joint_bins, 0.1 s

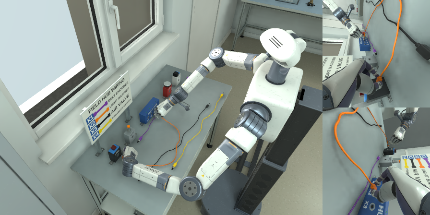R joints 74 18 -114 78 23 -15 13, 622 33 54, 62 0 -78, 1 100 0, 2, tips 15 34 124, 16 58 125, 6 45 63, -10 43 56, -22 41 51. L joints 24 50 -28 67 107 -49 -129, 615 401 54, 68 2 -73, -4 100 0, 2, tips 17 -35 124, 18 -58 125, 7 -46 62, -10 -43 56, -22 -42 50. Torso joints 782. Base. Camera 78 909 1201, 35 -60 -72, -86 -50 0

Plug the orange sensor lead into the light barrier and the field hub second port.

128 127 127 125 129 130 128 0 128 128 128 128 128 128 128 128 128 128 128 128 128 128 128 130 126 128 125 128 127 127 0 128 128 128 128 128 128 128 128 128 128 128 128 128 128 128 128 128 128 128
